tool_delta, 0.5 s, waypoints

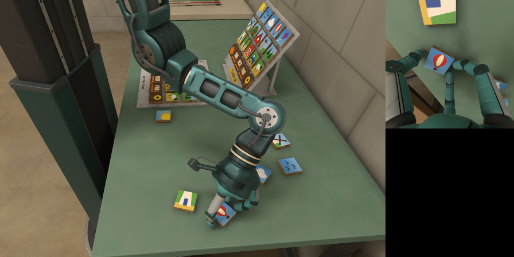R 96 539 302, 0 100 0, 71 0 70, 50, tips 0 -65 153, 15 8 152, -16 9 152. Base. Camera 1378, 1 69 72, 100 -1 0

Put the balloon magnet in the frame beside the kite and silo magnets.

R500500500500500500492t500513501i500500500m501500500
